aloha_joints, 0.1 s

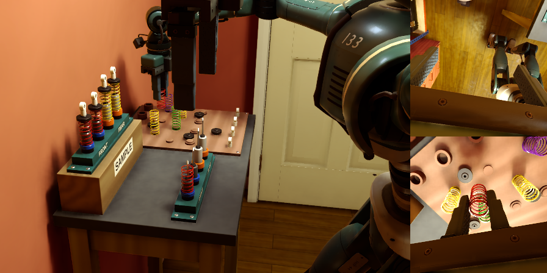R joints 99 43 -110 67 -79 80 -140, 569 -340 98, 0 -1 -100, -31 -95 1, 25. L joints 1 121 31 104 130 -108 29, 316 366 388, 0 0 -100, 0 -100 0, 110. Torso joints 405. Base. Camera 218 835 547, 17 -89 -43, -98 -19 1
[0.020, 2.109, 0.535, 1.822, 2.266, -1.889, 0.514, 1.00, 1.728, 0.758, -1.916, 1.171, -1.382, 1.403, -2.451, 0.22, 0.405, 0.000, 0.000, 0.000]

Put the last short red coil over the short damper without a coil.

[0.020, 2.108, 0.535, 1.822, 2.266, -1.889, 0.514, 1.00, 1.793, 0.744, -1.893, 1.301, -1.374, 1.459, -2.311, 0.19, 0.405, 0.000, 0.000, 0.000]
